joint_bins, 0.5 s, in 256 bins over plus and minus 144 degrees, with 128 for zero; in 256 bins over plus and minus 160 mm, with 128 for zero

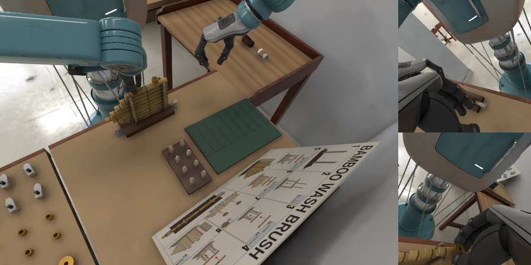R joints 88 17 -95 81 121 -79 -88, 397 -19 158, 0 -1 -100, -84 54 -1, 10, tips 15 34 124, 24 60 125, 7 59 124. L joints 97 46 -103 87 129 -74 -89, 445 199 183, 0 1 -100, 50 87 0, 24, tips 15 -28 124, 24 -66 125, 6 -66 125. Torso joints 340. Base. Camera 802 -163 586, -39 39 -84, 60 80 9

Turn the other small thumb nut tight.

136 140 117 151 108 161 184 0 128 128 128 128 128 128 128 128 128 128 128 128 128 128 128 128 63 128 128 128 128 128 128 128 128 128 127 128 128 128
